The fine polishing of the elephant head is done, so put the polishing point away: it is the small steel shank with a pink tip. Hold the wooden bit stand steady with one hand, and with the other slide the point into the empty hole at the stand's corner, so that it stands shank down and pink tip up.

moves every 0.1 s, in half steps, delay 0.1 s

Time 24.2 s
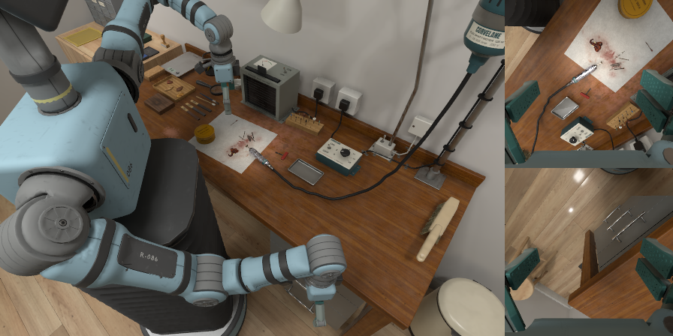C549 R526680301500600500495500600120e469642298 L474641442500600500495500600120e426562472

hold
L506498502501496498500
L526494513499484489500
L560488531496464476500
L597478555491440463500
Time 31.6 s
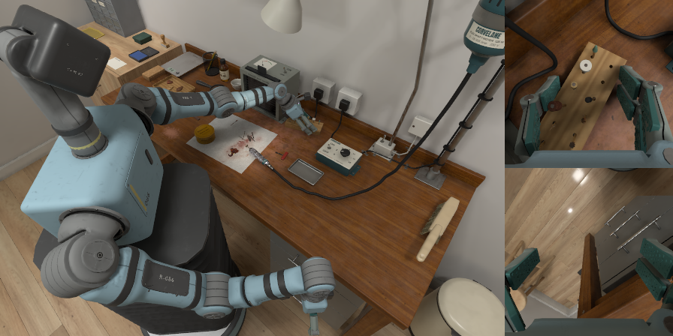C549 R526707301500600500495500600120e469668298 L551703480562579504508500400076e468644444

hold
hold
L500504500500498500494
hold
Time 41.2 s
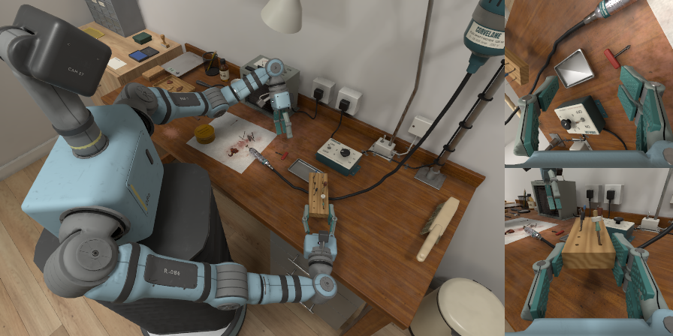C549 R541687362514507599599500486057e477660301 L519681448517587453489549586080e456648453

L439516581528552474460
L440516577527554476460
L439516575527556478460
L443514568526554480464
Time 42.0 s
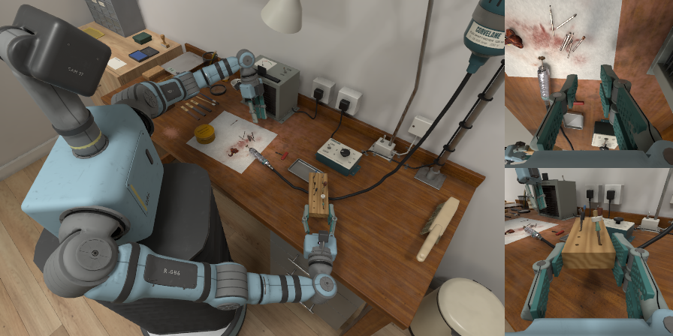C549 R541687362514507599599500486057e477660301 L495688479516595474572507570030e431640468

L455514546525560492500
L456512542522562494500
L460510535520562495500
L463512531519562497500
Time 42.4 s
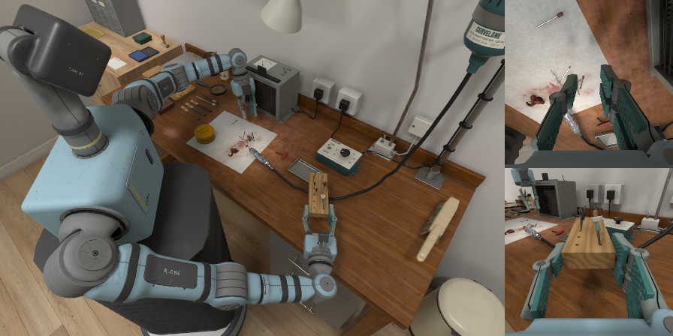C549 R541687362514507599599500486057e477660301 L485691488512598483595494530030e424634472

L466512528519564499500
L467512524516564500500
L470510521516562500500
L473510518516564502500
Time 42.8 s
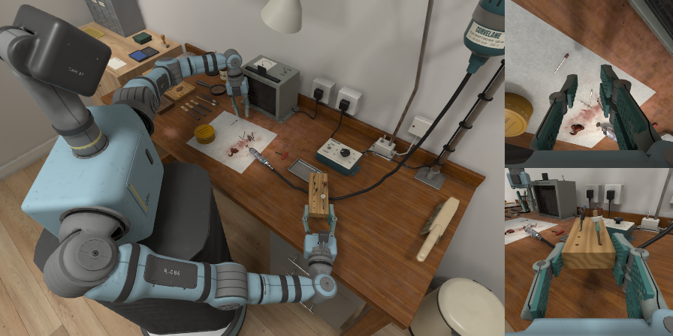C549 R541687362514507599599500486057e477660301 L478694494507599492598492481030e420629474

L478512513511562505500
L480514511509558505500
L485514510509550505500
L491514510507538504500
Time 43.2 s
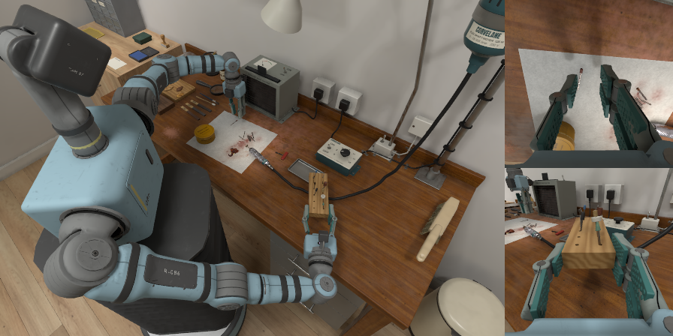C549 R541687362514507599599500486057e477660301 L474697497502600498581498441030e419628474

L496514507503524503500
L501512504501512502500
L501506502
hold
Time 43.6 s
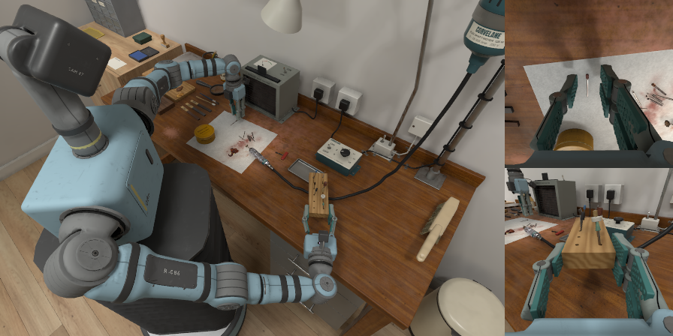C549 R541687362514507599599500486057e477660301 L474699498500600499573500432030e421633472

L500500500
hold
hold
L501500498500500500479
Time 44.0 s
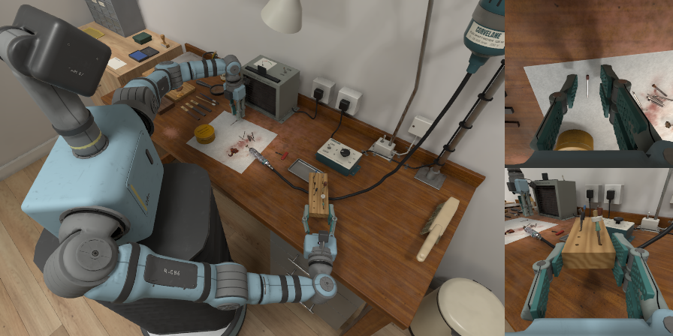C549 R541687362514507599599500486057e477660301 L474699498500600500573500432030e421634472

hold
hold
hold
hold
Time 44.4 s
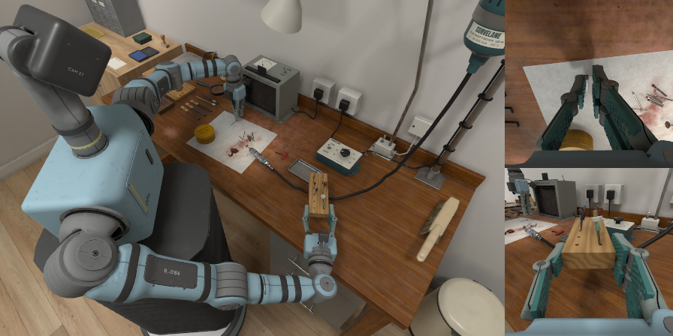C549 R541687362514507599599500486057e477660301 L474699498500600500573500432008e421634472

hold
L498504501
L498512501
L498520501
L498526501501498498500
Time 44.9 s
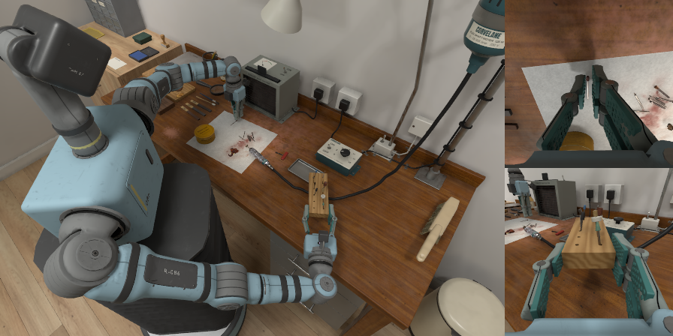C549 R541687362514507599599500486057e477660301 L474702498500600499573500432008e421636471

L498526499
L500522500
L500516500
L500516500
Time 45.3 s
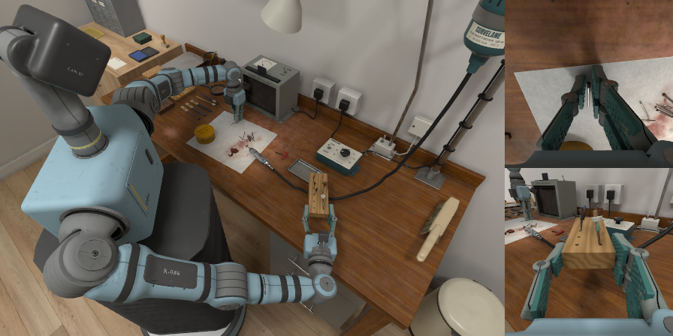C549 R540687361514507599599500486057e477660301 L474706498501600500574499433008e421639470

L500520500
hold
L500520500498500501497
hold
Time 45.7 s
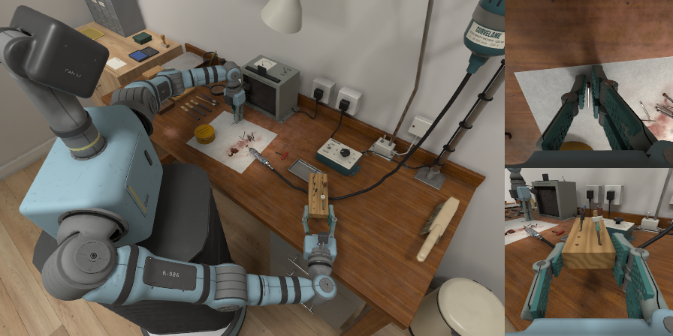C549 R540687361514506599599500486057e477660301 L474706498500600500574500433007e422640470

hold
L501504504
hold
L501504502
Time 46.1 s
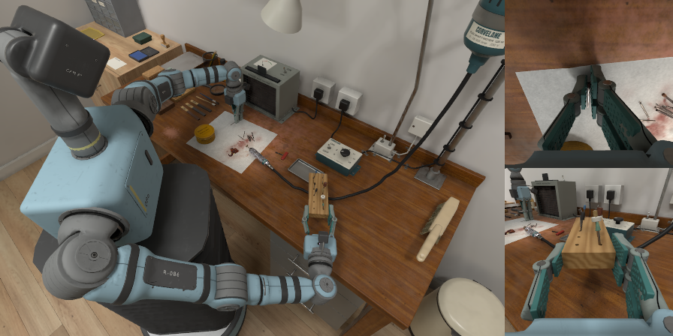C549 R541687361514507599599500486057e477660301 L474706499500600499574500433004e422640470

R500500500500500500500
hold
L500502500
L500498500
L498490499
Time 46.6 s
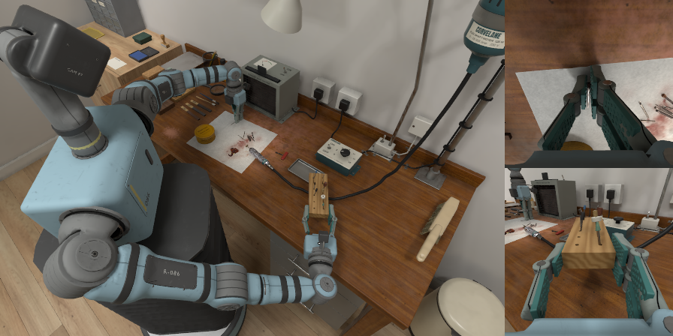C549 R541687361514507599599500486057e477660301 L474706498500600499574500433004e422639470

L497478497
L497472497
L497476497
L499484498
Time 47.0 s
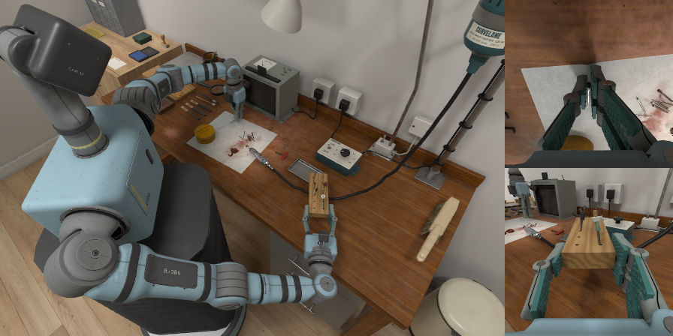C549 R541687362514507599599500486057e477660301 L474701498500600500574500433004e420634472

hold
hold
hold
L499494496
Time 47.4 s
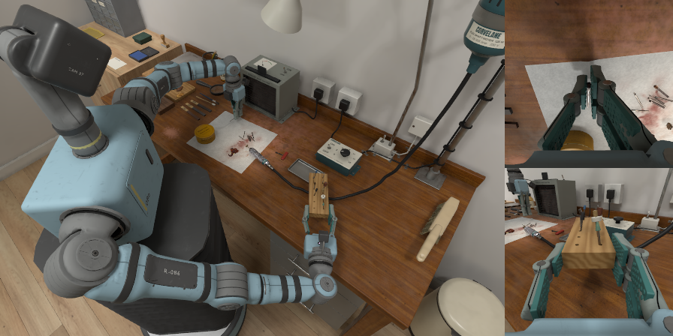C549 R541687362514507599599500486057e477660301 L474700498500600499574500433004e420634472

L500490492498496499500
L508486477492488498500
L517482459487480494500
L531482440481468493500
